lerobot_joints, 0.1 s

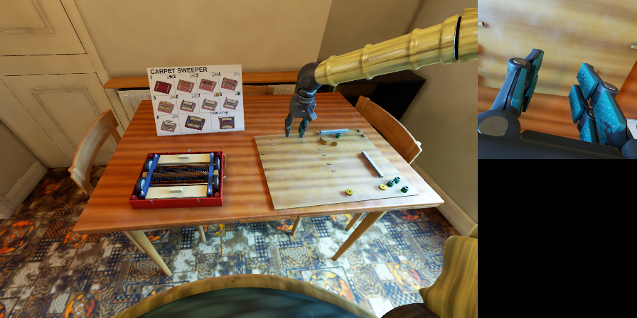R joints 136 43 29 103 -65 -56 48, 761 -338 879, 11 0 -99, 18 98 2, 45. Torso joints 520. Base. Head -8 44. Camera 131 -13 1372, 71 -11 -70, -15 -99 0
{"j1.pos": 135.6, "j2.pos": 42.5, "j3.pos": 29.1, "j4.pos": 103.5, "j5.pos": -65.1, "j6.pos": -55.5, "j7.pos": 48.0, "grip.pos": 40, "t1.pos": 519.9, "forward.pos": 0.0, "left.pos": 0.0, "turn_left.pos": 0.0, "pan.pos": -8.5, "tilt.pos": 44.5}

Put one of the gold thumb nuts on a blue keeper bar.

{"j1.pos": 135.6, "j2.pos": 45.9, "j3.pos": 28.0, "j4.pos": 100.2, "j5.pos": -64.1, "j6.pos": -59.0, "j7.pos": 42.1, "grip.pos": 40, "t1.pos": 520.0, "forward.pos": 0.0, "left.pos": 0.0, "turn_left.pos": 0.0, "pan.pos": -8.5, "tilt.pos": 44.5}
